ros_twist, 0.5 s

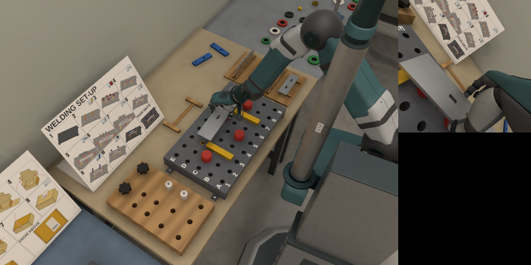R 211 512 941, 17 -1 -99, 7 100 0, 34, tips 16 14 124, 15 80 126, 6 45 63. Base. Camera -662 197 2050, 54 25 -80, 43 -90 0

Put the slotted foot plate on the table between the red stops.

twist: {linear: {x: -0.003, y: -0.068, z: -0.039}, angular: {x: 0.01, y: -0.03, z: 0.00}}
gripper: {position: 0.018}
thumb: {thumb_x: 0.000, thumb_y: 0.000, thumb_z: 0.000}
index: {index_x: 0.000, index_y: 0.000, index_z: 0.000}
middle: {middle_x: 0.000, middle_y: 0.000, middle_z: 0.000}
cmd_vel: {linear: {x: 0.000, y: 0.000}, angular: {z: 0.000}}
